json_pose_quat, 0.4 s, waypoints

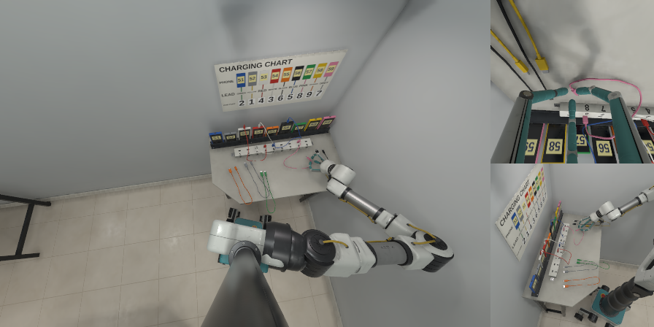R 531 -320 35, 53 25 -81, -2 96 28, 20, tips 0 -17 200, 14 8 200, -14 8 200. Base. Camera 35 0 1081, 35 8 -93, 20 -98 -1
{"arm": {"position": [0.531, -0.320, 0.035], "rotation": [0.274, 0.030, 0.951, 0.140], "gripper": 0.020, "thumb": [0.000, -0.017, 0.200], "index": [0.014, 0.008, 0.200], "middle": [-0.014, 0.008, 0.200]}, "base": [0.000, 0.000, 0.000]}

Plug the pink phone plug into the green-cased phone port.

{"arm": {"position": [0.532, -0.311, 0.053], "rotation": [0.150, -0.078, 0.981, 0.094], "thumb": [0.000, -0.017, 0.199]}}
